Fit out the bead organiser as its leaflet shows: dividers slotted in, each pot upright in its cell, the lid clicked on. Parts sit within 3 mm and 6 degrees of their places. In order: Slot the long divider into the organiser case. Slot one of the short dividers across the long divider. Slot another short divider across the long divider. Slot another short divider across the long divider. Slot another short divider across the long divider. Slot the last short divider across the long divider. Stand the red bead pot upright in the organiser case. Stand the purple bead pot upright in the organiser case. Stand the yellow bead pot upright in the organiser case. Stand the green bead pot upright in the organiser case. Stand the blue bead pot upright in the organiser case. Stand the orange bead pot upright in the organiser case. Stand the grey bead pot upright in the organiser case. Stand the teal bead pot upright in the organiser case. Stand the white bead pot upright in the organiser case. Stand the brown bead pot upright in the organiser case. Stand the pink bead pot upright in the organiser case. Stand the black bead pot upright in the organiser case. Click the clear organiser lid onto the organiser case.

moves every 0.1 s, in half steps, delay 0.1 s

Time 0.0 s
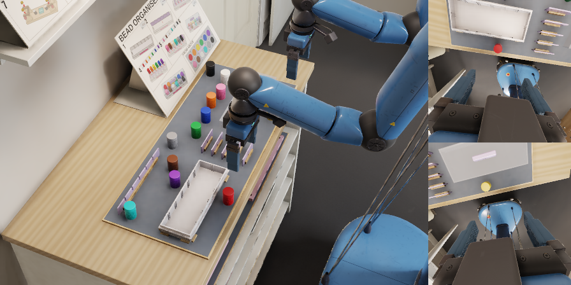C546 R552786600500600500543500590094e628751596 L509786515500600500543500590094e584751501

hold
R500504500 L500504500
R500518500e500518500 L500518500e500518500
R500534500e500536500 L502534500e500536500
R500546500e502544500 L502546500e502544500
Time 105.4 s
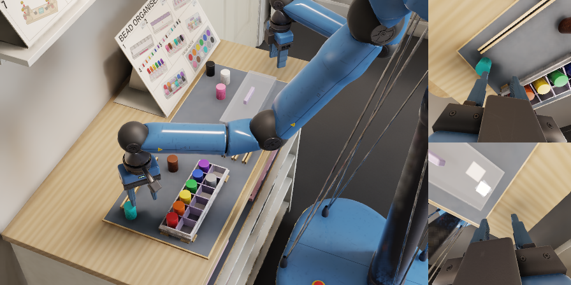C546 R543818646500600500464500593046e615775615 L443818505501600501593499537046e525760511

L466504487
L485504494
hold
L500498500
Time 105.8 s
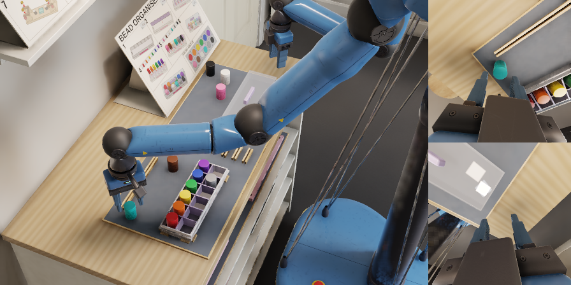C546 R543818646500600500464500593046e615775615 L437819502500600501593500537046e516754510

hold
L500502500
L500508500
L502516500
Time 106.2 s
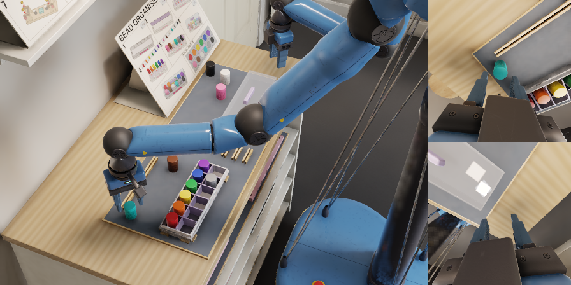C546 R543818646500600500464500593046e615775615 L437819502500600500593500537046e516754510

L501518502
L501520502
L500518500
L500516500
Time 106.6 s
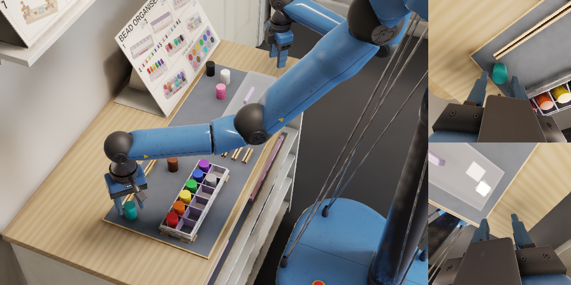C546 R543818646500600500464500593046e615775615 L437824503500600500593500537046e516753510

L500510500
hold
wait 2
L500498500500500500460
L500498500500500500460
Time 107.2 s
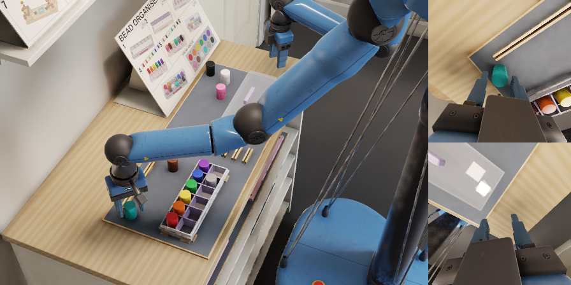C546 R543818646500600500464500593046e615775615 L437825503500600500593500537046e515753510

L500500500500500500460
hold
L500498500500500500465
hold
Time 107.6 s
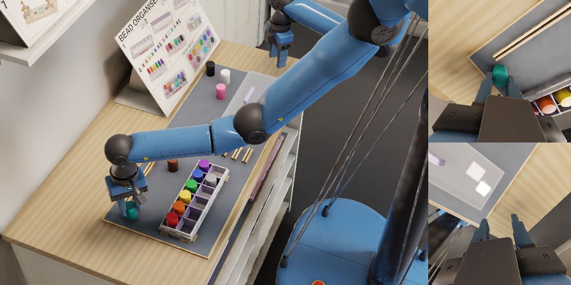C546 R543818646500600500464500593046e615775615 L437825503500600500593500537029e515753510

L500488500
L500470500
L508452502
L523436506
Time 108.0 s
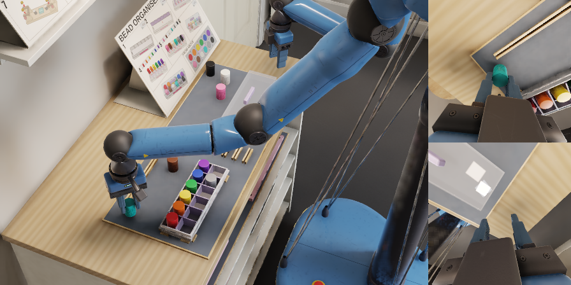C546 R543818646500600500464500593046e615775615 L437821503500600500593500537029e516754510

L547442512
L576464519
L593486524
L598496527
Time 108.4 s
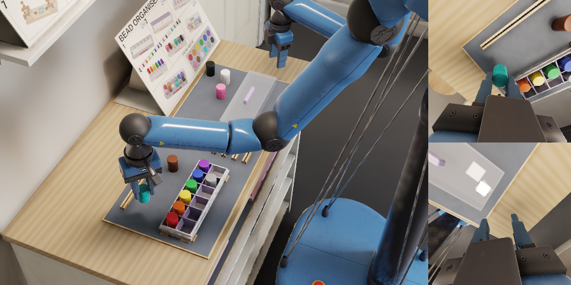C546 R543818646500600500464500593046e615775615 L449811506499600500593501537029e526761511

L598500527
L598502527
L595502526
L591502525
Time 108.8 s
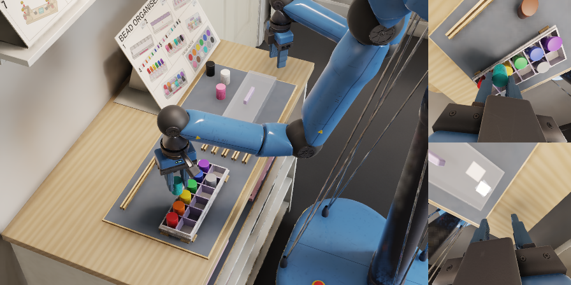C546 R543818646500600500464500593046e615775615 L470810512499600500593501537029e546770514

L577504522
L556504514
L533504508
L514504503
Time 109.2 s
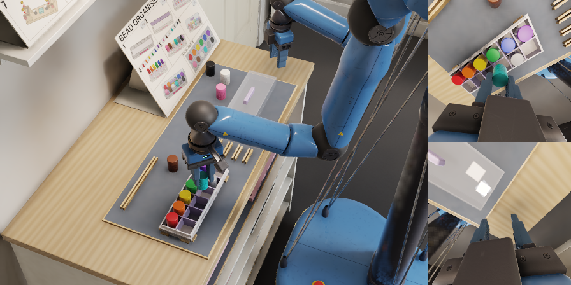C546 R543818646500600500464500593046e615775615 L485811516500600500593500537029e561774515

L502502500
hold
hold
L500512500
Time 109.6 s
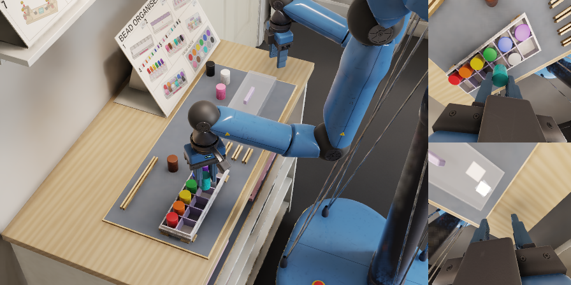C546 R543818646500600500464500593046e615775615 L486811516500600500593500537029e563774515

L500528500
L500538500
L500540500
L500536500
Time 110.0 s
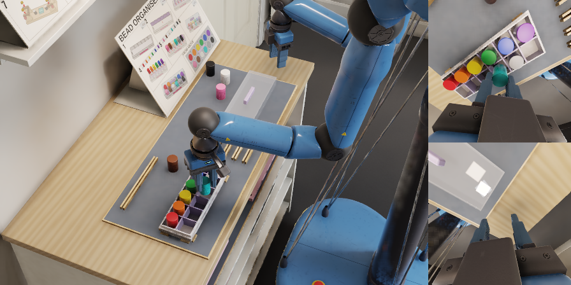C546 R543818646500600500464500593046e615775615 L486818516500600500593500537029e564774515

L502530500
L502522500
L500514500
L500508500
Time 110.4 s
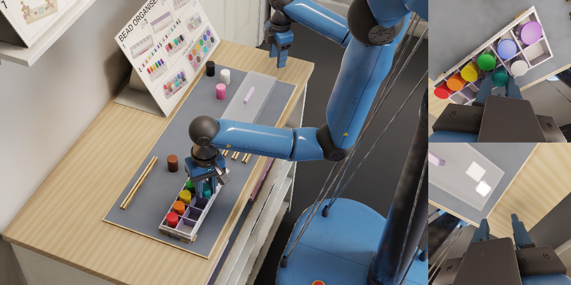C546 R543818646500600500464500593046e615775615 L486824516500600500593500537029e565774515

hold
hold
L500502500500500500517
hold
hold
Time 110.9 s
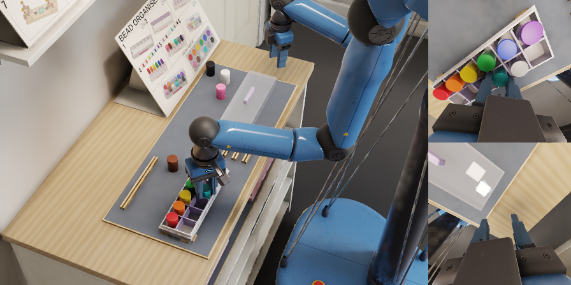C546 R543818646500600500464500593046e615775615 L486825516500600500593500537029e565774515

hold
hold
hold
L500490500
L500470500
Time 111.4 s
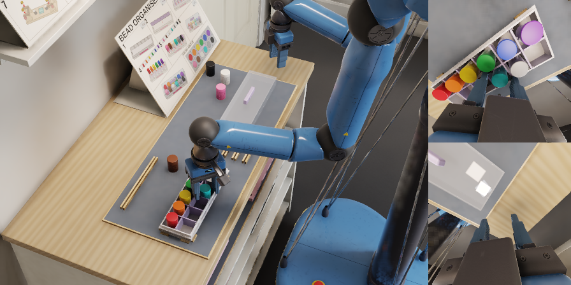C546 R543818646500600500464500593046e615775615 L486825516500600500593500537046e565774515

L502464523
L508474560
L514486592
L515492611
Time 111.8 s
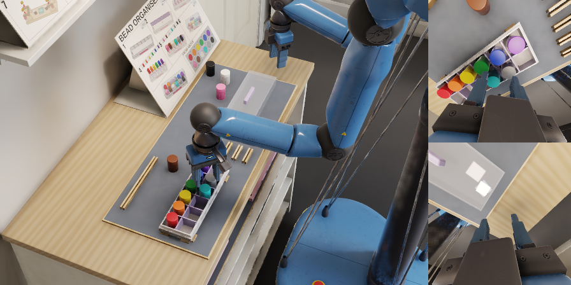C546 R543818646500600500464500593046e615775615 L487818525500600500593500537046e565774516

L517498622
L516500624
L516500624
L516500624
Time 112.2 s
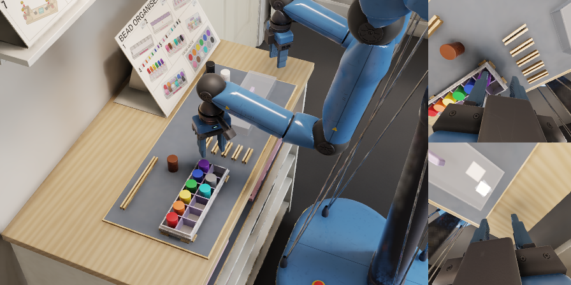C546 R543818646500600500464500593046e615775615 L490818551500600500593500537046e563774519

L518500626
L518500626
L516500626
L516498626
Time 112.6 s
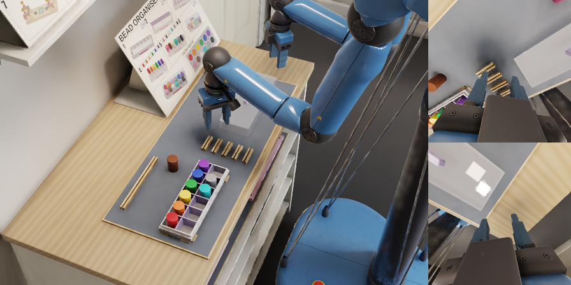C546 R543818646500600500464500593046e615775615 L494818578500600500593500537046e557772528

L516498626
L516500626
L516500624
L516498626
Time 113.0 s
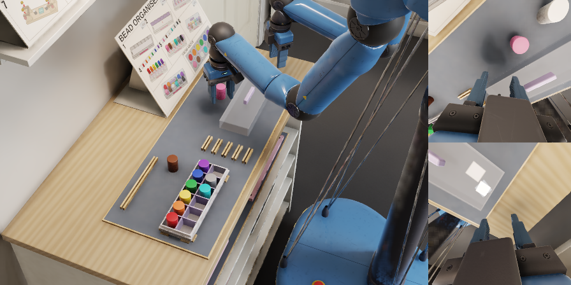C546 R543818646500600500464500593046e615775615 L498818606500600500593500537046e550767543

L515498619
L513498611
L510500589
L506502559
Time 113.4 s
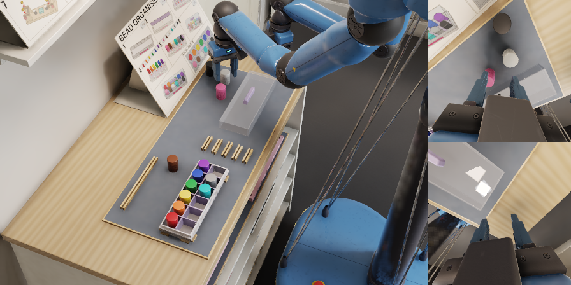C546 R543818646500600500464500593046e615775615 L501818631500600500593500536046e544756561

L502504532
hold
L500498502500500500500
hold
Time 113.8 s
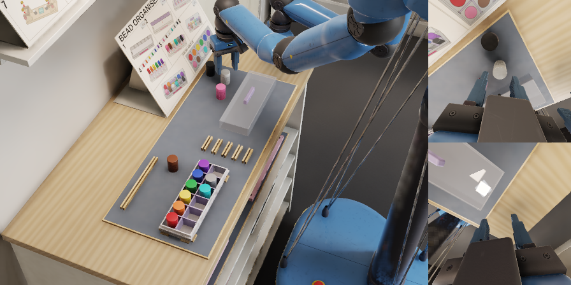C546 R543818646500600500464500593046e615775615 L502819637500600500593500537046e542750569

L500500500
L500506500
L500512500
L500518500
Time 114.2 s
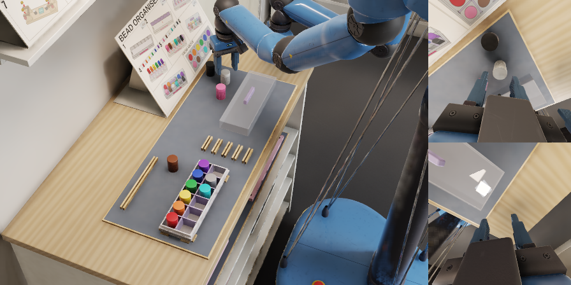C546 R543818646500600500464500593046e615775615 L502820637500600500593500537046e542750569

L500520498
L500520498
L500518500
L500512500
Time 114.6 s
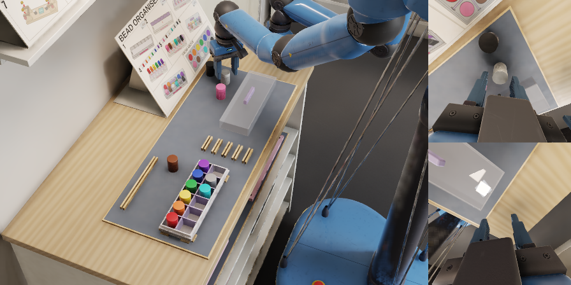C546 R543818646500600500464500593046e615775615 L502824637500600500593500537046e542749569

hold
L500500500
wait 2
L500498500500500500460
L500498500500500500460
L500500500500500500460
hold
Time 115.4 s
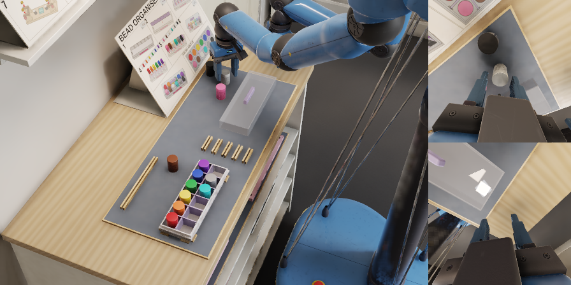C546 R543818646500600500464500593046e615775615 L502825637500600500593500537046e541749570

L500500500500500500465
hold
L500488500
L500466500
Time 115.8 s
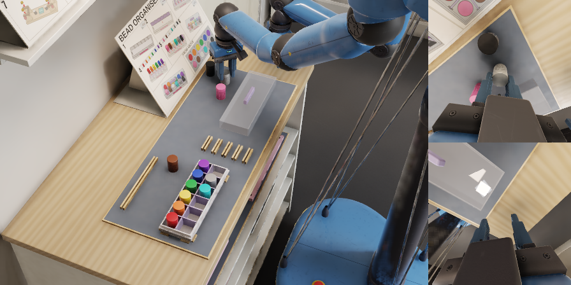C546 R543818646500600500464500593046e615775615 L502825637500600500593500537029e541749570

L499448489
L497436470
L492444440
L485468403
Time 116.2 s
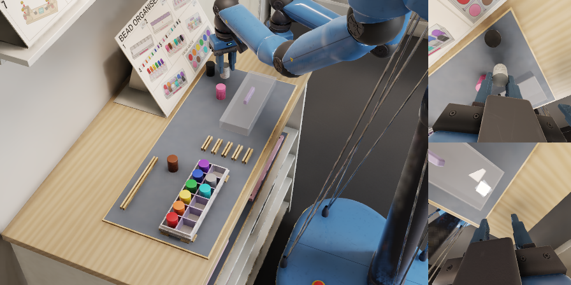C546 R543818646500600500464500593046e615775615 L501815634500600500593500537029e543753566

L481490380
L480500373
L480502373
L482502374
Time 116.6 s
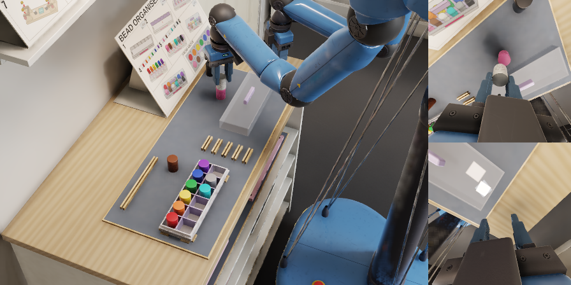C546 R543818646500600500464500593046e615775615 L497811611500600501593500537029e547764549

L482500374
L480500373
L481502371
L481502371
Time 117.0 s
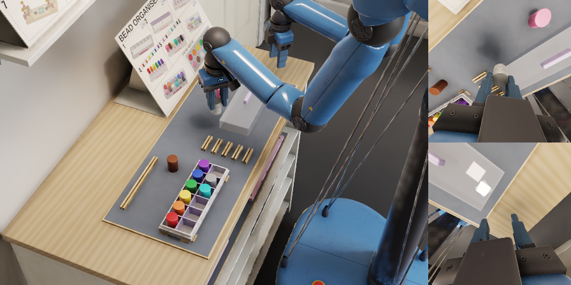C546 R543818646500600500464500593046e615775615 L493810583500600500593500537029e553771533

L480502373
L480502373
L480500373
L482500374
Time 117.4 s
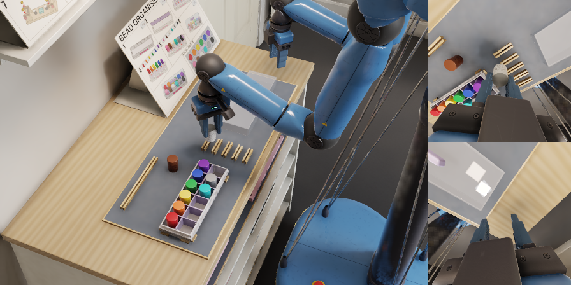C546 R543818646500600500464500593046e615775615 L489811556500600501593500537029e559773522

L482502374
L480502373
L481500380
L483500386
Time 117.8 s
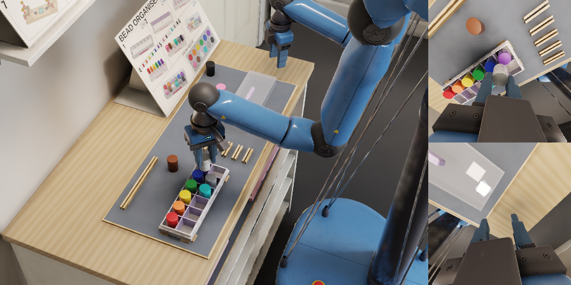C546 R543818646500600500464500593046e615775615 L485811528500600501593500537029e561774517

L486502408
L489504435
L493504461
L498502483
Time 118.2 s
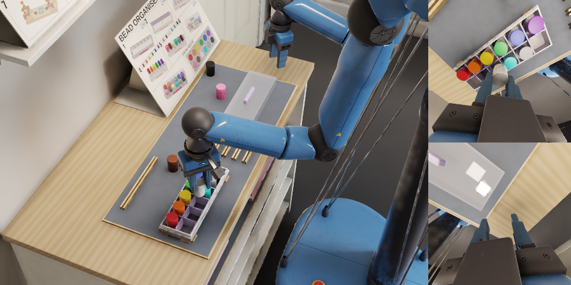C546 R543818646500600500464500593046e615775615 L482811510500600500593500537029e559774514

L501500496500500500500
hold
L500500500
L500510500
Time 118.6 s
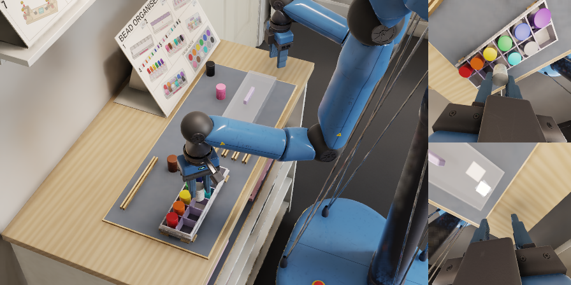C546 R543818646500600500464500593046e615775615 L482811507500600500593500537029e559774514

L500530500
L502544500
L500548500
L500542500
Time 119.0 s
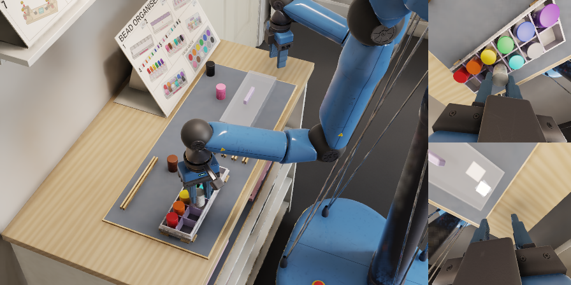C546 R543818646500600500464500593046e615775615 L482817507501600500593499537029e560774514

L500532500
L500518500
hold
hold
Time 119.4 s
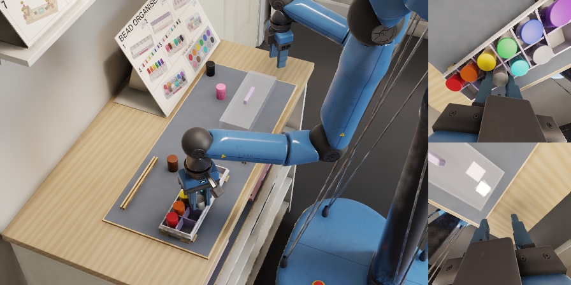C546 R543818646500600500464500593046e615775615 L482824507500600500593500537029e561774514

L500504500500500500517
hold
hold
hold
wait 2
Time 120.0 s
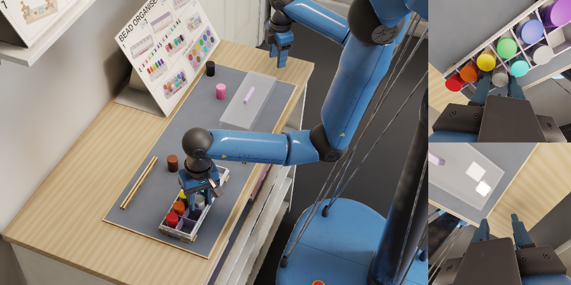C546 R543818646500600500464500593046e615775615 L482825507500600500593500537043e561774514

L500490500
L500474500
L492466515
L480472540
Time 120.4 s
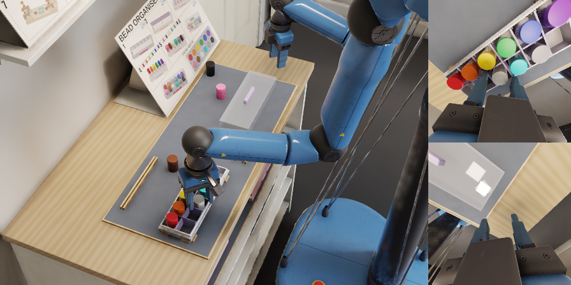C546 R543818646500600500464500593046e615775615 L482822507500600500593500537046e561774514

L468482562
L460492578
L456496584
L456498586
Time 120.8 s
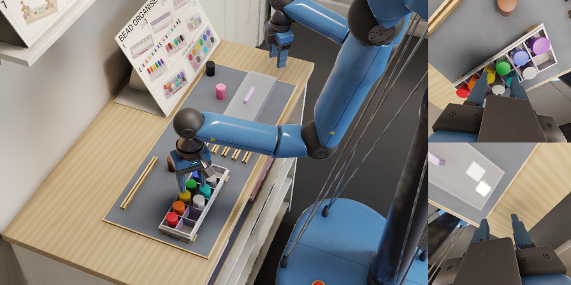C546 R543818646500600500464500593046e615775615 L477818517500600500593500537046e554773516

L459500582
L461500579
L467500564
L477504544
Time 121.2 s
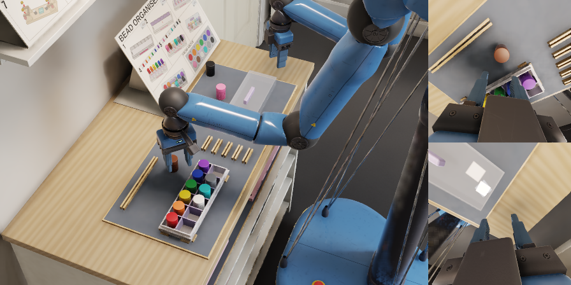C546 R543818646500600500464500593046e615775615 L466818537500600500593500537046e544769521

L488504522
L498502508
hold
hold
